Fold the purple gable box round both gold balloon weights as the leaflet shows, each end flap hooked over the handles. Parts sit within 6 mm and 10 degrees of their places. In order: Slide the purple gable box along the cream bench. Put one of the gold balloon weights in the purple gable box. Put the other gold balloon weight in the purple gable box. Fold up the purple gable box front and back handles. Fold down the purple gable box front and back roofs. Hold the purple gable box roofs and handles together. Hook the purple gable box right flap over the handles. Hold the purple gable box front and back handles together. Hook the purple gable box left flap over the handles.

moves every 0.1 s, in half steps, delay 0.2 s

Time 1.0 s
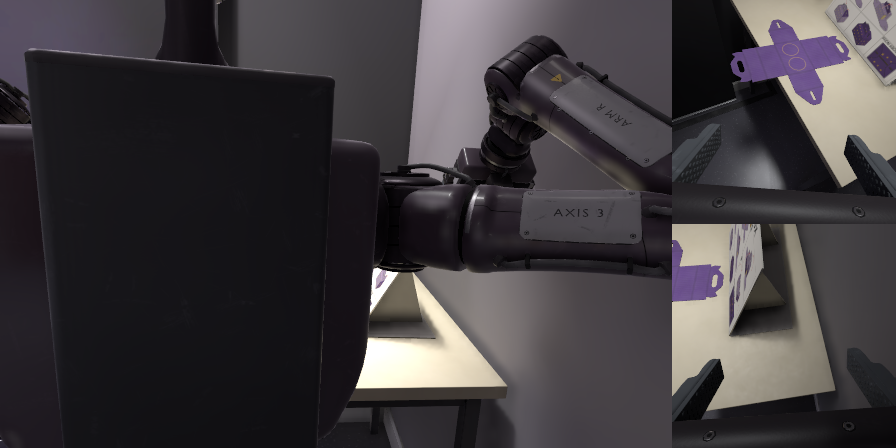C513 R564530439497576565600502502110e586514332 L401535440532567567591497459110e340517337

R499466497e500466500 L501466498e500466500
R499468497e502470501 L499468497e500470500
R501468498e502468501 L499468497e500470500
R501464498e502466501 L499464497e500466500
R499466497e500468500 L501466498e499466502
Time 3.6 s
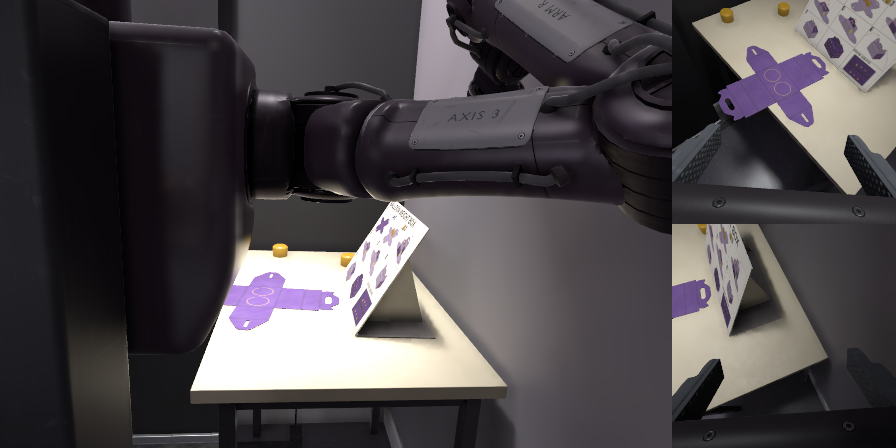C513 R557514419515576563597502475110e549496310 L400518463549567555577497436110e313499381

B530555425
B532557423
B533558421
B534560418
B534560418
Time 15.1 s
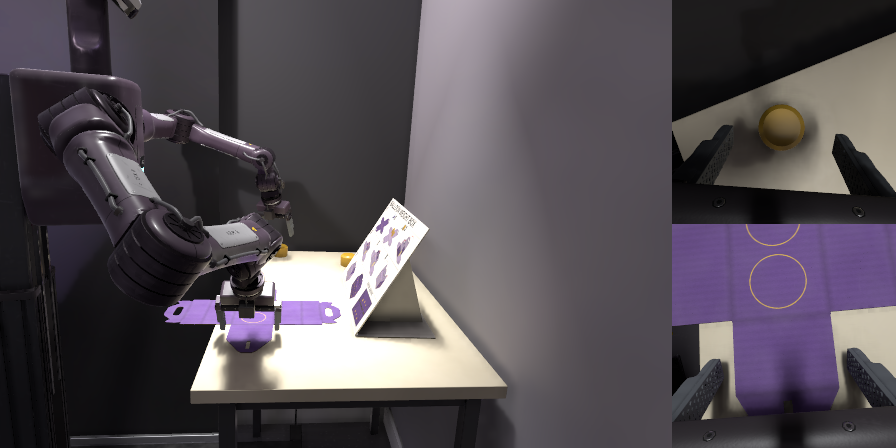C513 R458609477495589546600500510110e451538372 L454594631515591539593500463088e374503599

R568468522486516501500
R579490526481518501500e554500576
R584498527481520501500e561474578
R582498526482520499500e560456573
R573496521485518498500e550454567
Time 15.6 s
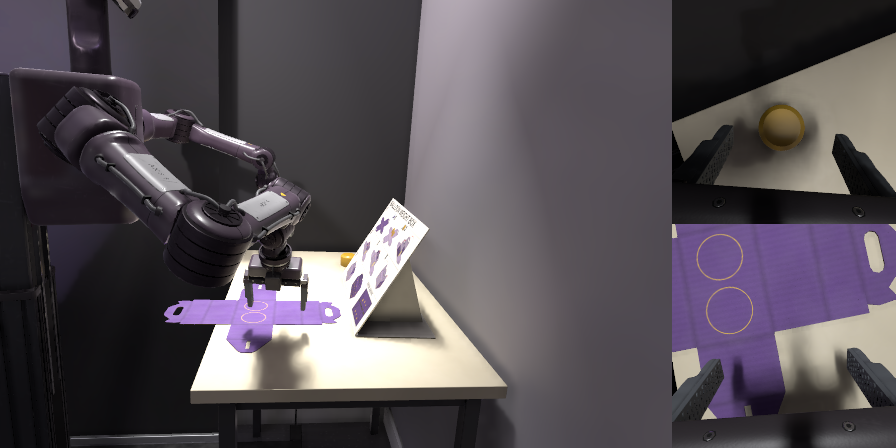C513 R475600483499594535600502497110e462536384 L454594631515591539593500463088e374503599

R557496516489514499500e536458555
R530498508494508499500e519476531
R507498499
hold
R499498497
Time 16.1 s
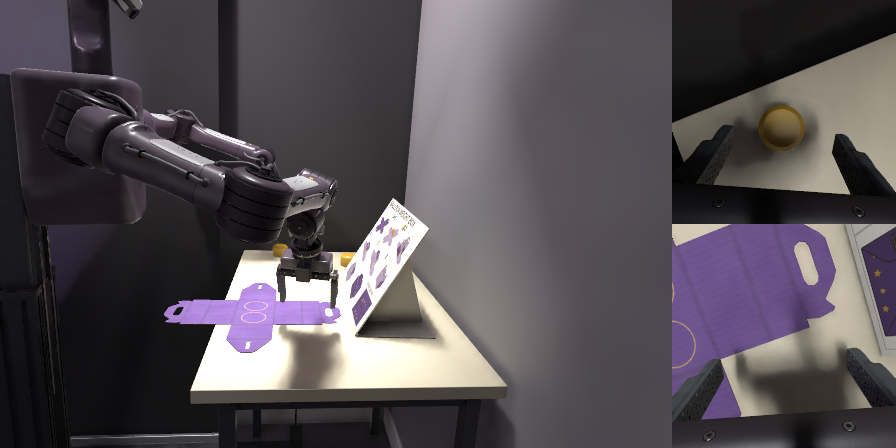C513 R490600488504597525599500484110e473525399 L454594631515591539593500463088e374503599

L498502499
L500530504
L503556511
L505568512
L504564509
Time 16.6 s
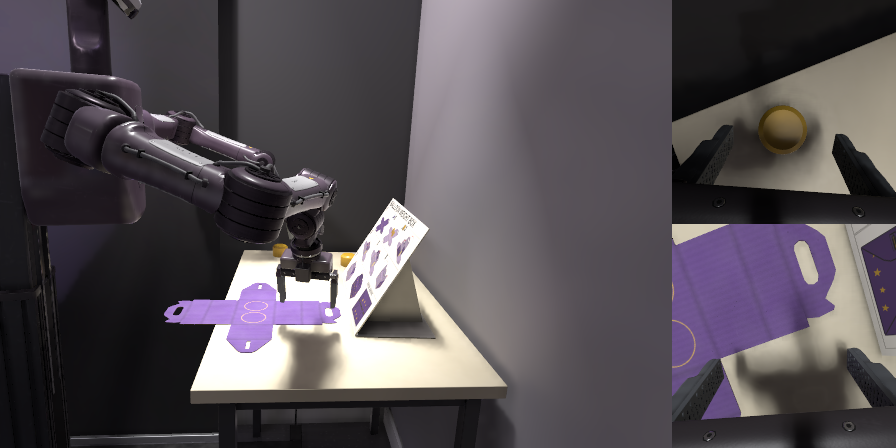C513 R490600488504597525599500484110e473525399 L454599632515591539593500463088e375504599

L502550505e526514494
L500536504
L501516503501500498500
hold
hold
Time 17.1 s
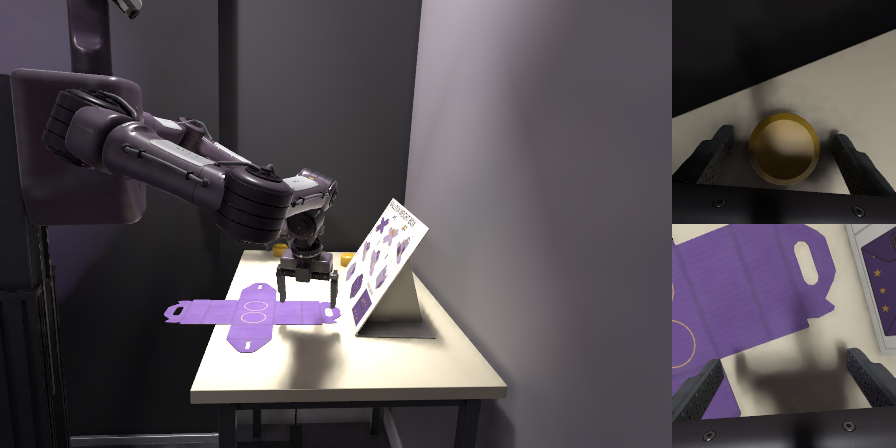C513 R490600488504597525599500484110e473526399 L455613635515591539593500463088e382509598

L499496497500500500461
hold
L499498497
hold
hold
hold
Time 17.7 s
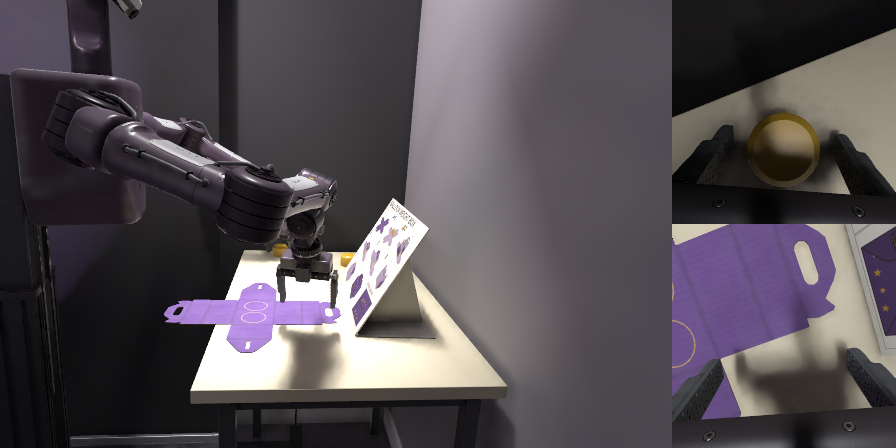C513 R490600488504597525599500484110e473526399 L456613635515591539593500463083e382509598

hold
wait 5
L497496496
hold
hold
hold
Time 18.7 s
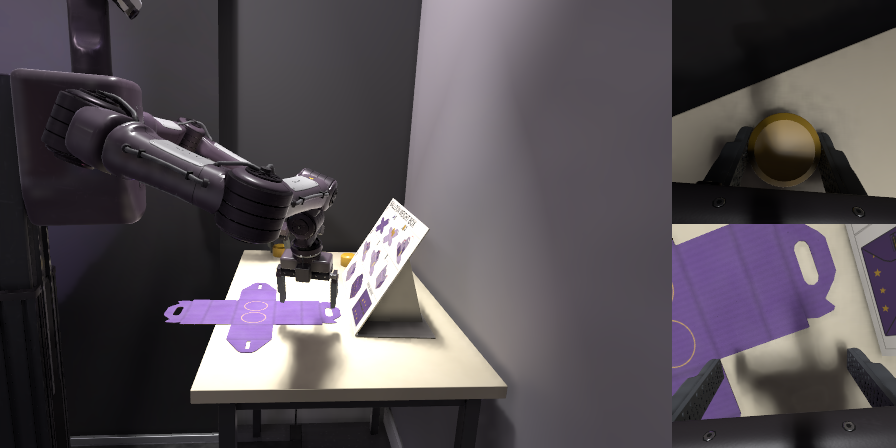C513 R490600488504597525599500484110e473526399 L455614634515591539593500463055e382509598

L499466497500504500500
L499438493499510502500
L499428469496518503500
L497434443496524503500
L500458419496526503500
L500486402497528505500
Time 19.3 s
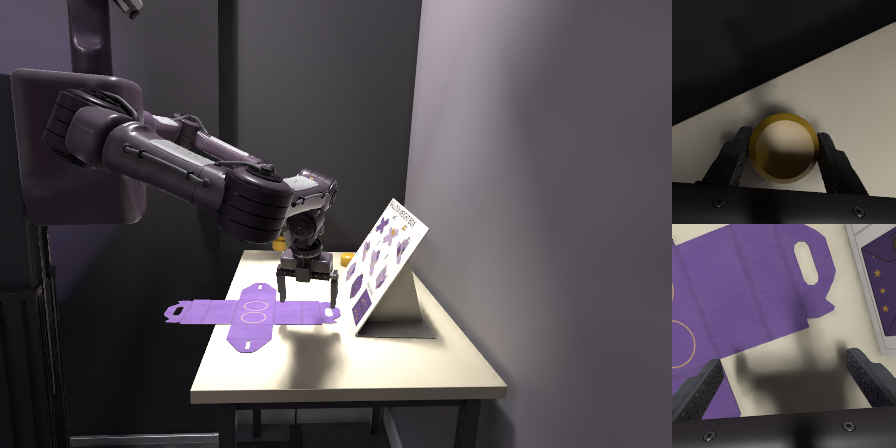C513 R490600488504597525599500484110e473525399 L455603632517592536590500456057e377505599

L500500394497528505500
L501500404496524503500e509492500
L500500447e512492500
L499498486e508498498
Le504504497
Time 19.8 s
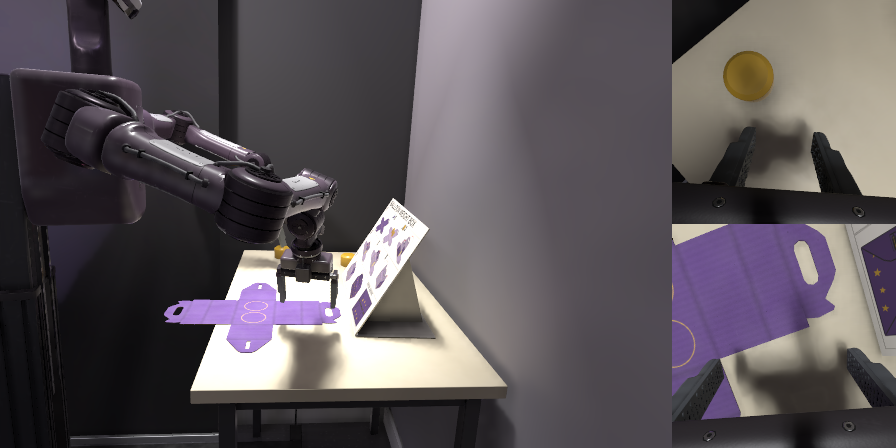C513 R490600488504597525599500484110e473525399 L456598607523593528576501435049e373503600

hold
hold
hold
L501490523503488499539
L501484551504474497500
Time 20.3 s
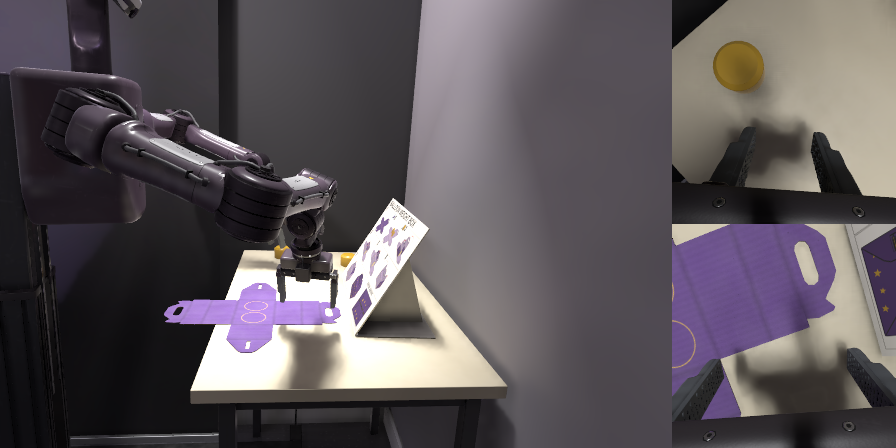C513 R490600488504597525599500484110e473525399 L456598606523593528575501434049e373503600

L501482560505470496500
L501482560505470496500
L502482558505470496500
L499484550505474496500
L498490529504484497500
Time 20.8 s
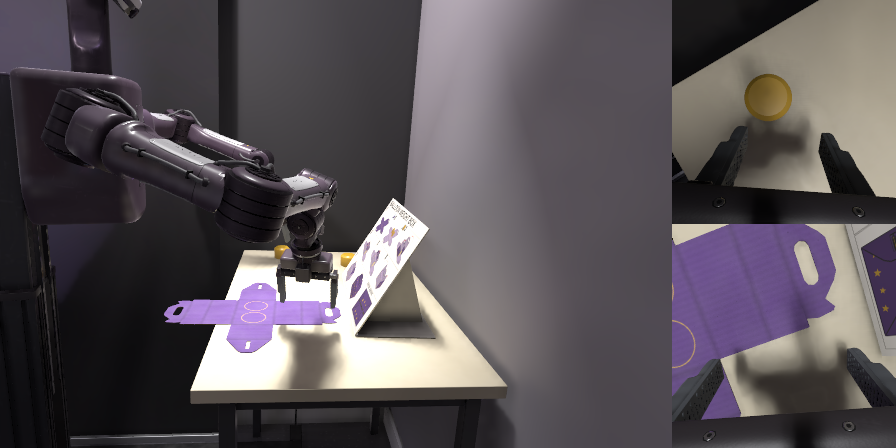C513 R490600488504597525599500484110e473525399 L456595618519592535587501451070e374502599

hold
hold
L499496497
hold
hold
L502530505
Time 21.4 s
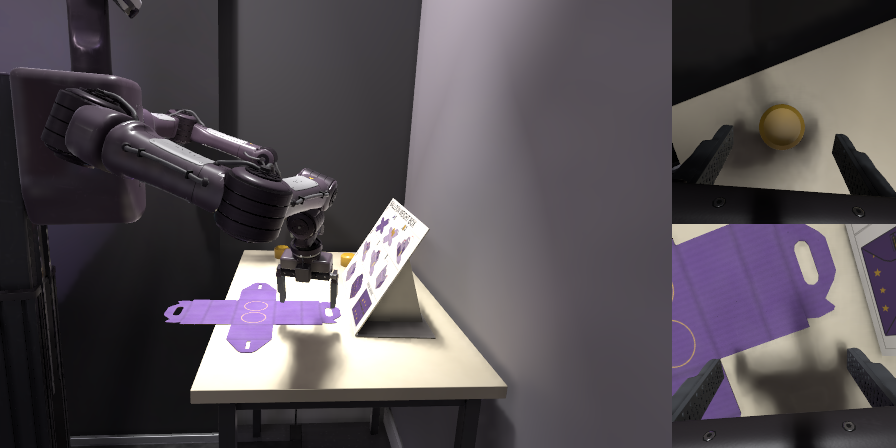C513 R490600488504597525599500484110e473525399 L456593626516591539593500463088e376502599

L503560511
L502572513
L503568511e534520492
L502554508
L502536505
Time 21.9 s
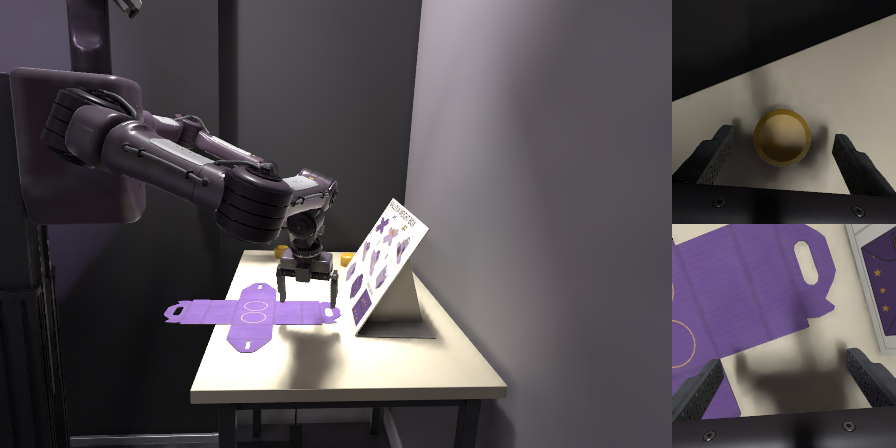C513 R490600488504597525599500484110e473525399 L457606628515591539593500463088e380506598

L497518501
hold
hold
L499498497500500500461
hold
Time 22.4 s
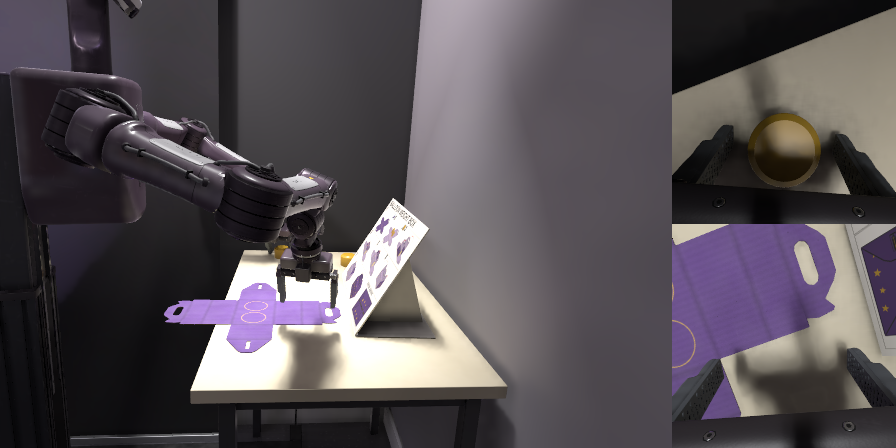C513 R490600488504597525599500484110e473525399 L458613630515591539593500463088e384509597

hold
L498496499
hold
hold
hold
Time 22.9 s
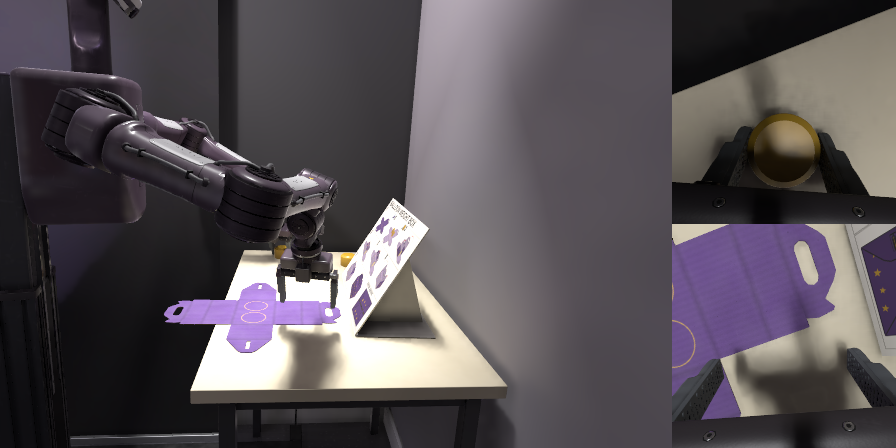C513 R490600488504597525599500484110e473525399 L458614630515591539593500463055e384509597

hold
L499466497500506500500
L500436491499512502500
L499426465498518503500
L497436436497524505500
L499460412495528504500
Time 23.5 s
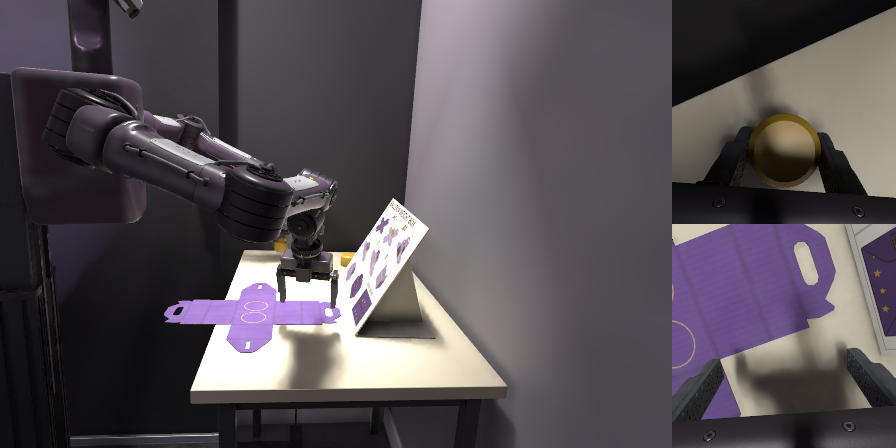C513 R490600488504597525599500484110e473525399 L458605628517591537590500457055e380506598

L499486396495530504500
L497498388495530504500
L498498386495530504500e514494499
L498498386496530503500e519494499
L499498387497530501500e523498497
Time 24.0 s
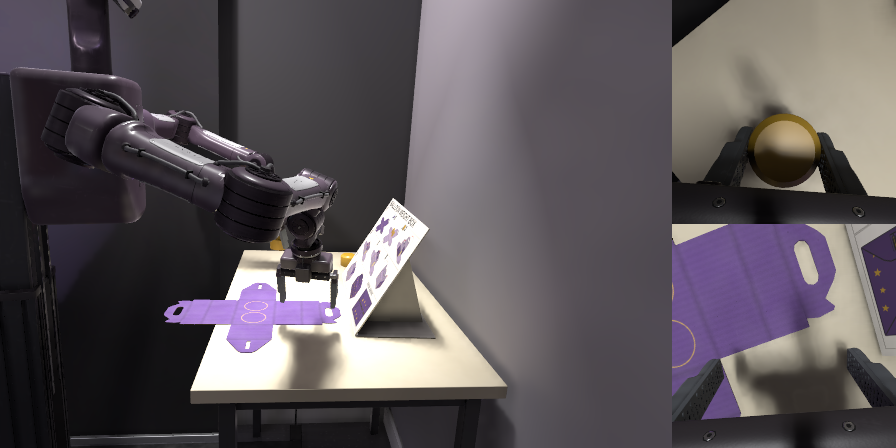C513 R490600488504597525599500484110e473525399 L458598602522593528575502434055e375503599

L497498388497530501500
L497498388497530501500
L497498388497530501500
L498498389498530499500
L499498387498530499500e554502482
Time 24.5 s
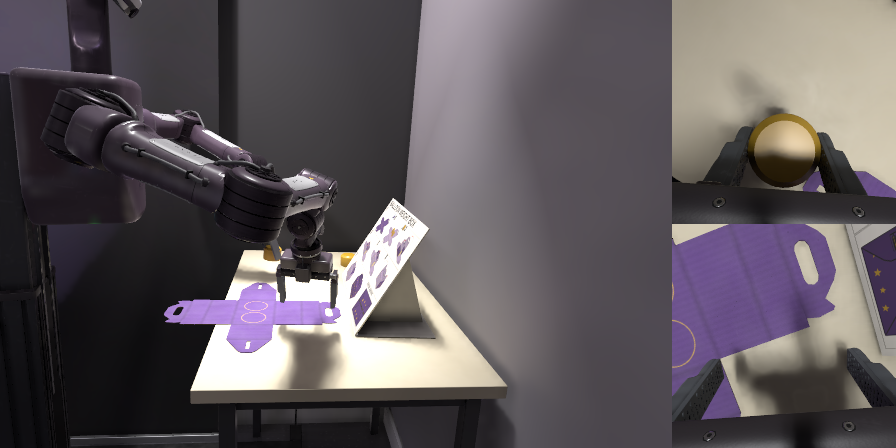C513 R490600488504597525599500484110e473525399 L457599571528594518553501415055e381503598

L498496389498530499500e561496482
L498496389499530497500
L497498388499530497500
L497498388499530497500
R498498499 L498496389500530496500
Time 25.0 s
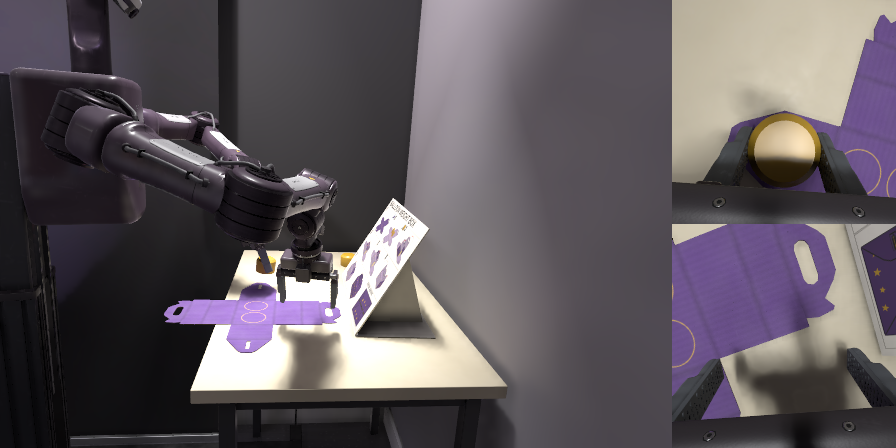C513 R490600488504597525599500484110e473525399 L457598541533594509527499404055e395503594

L498498389500530496500
L497498391500530496500e570506445
L496502392500530496500
L498510402499530493500
L497532436499526493500
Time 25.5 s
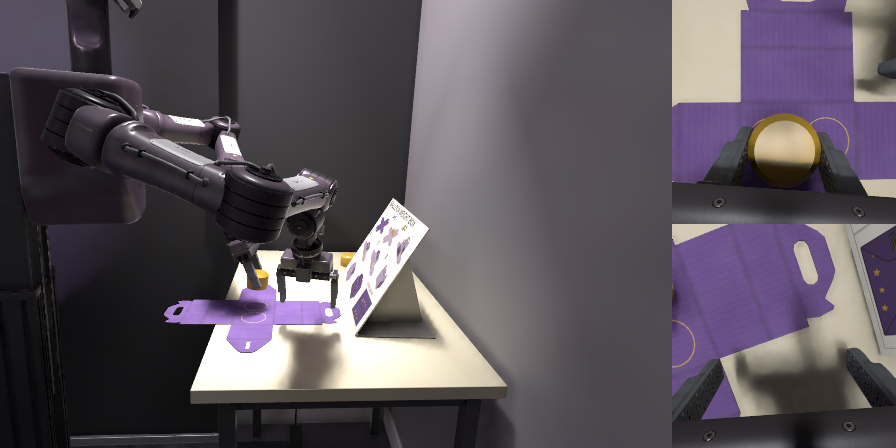C513 R490600488504597525599500484110e473525399 L457598510538593499498499400055e415506581

L498548476501520494500
L499534497
L498512503498504499500
hold
L496498503500500500500
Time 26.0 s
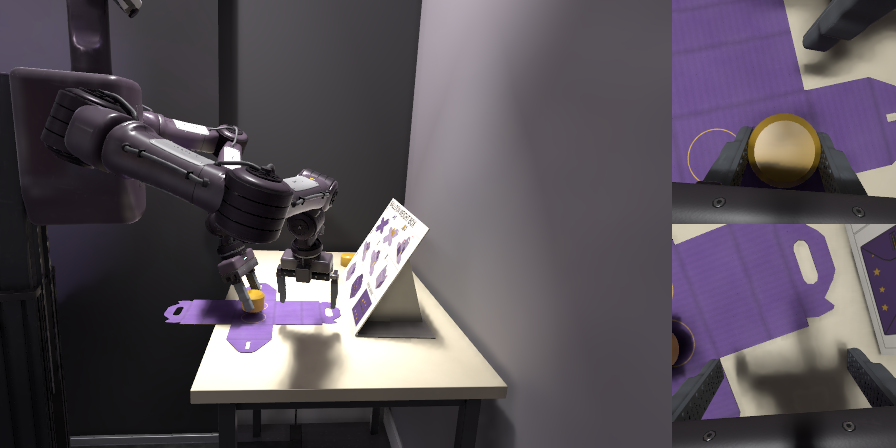C513 R490600488504597525599500484110e473525399 L457607498541591492480500402055e422513573

L497500501
L499512502
L499526502
L499526502
L498518499501498498519
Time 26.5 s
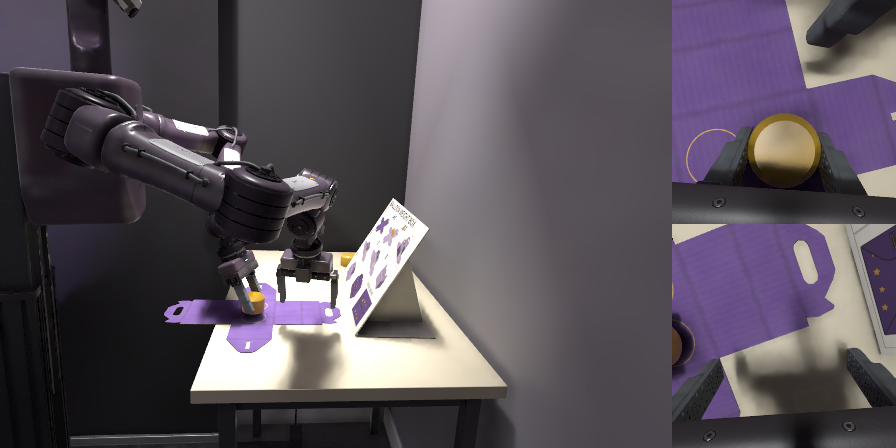C513 R490600488504597525599500484110e473525399 L457609499541591492479500402055e421513573

L498508499
L497500501500500500500
hold
hold
hold
